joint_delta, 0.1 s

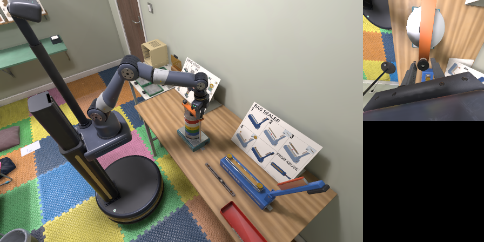R joints 37 48 51 0 81 -148, 522 -348 292, 0 0 -100, 93 37 0, 38. Torso joints 535. Base. Camera 47 -959 1051, 34 60 -72, 83 -55 -6

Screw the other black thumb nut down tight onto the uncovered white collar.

R500500500500501350479 B500500500
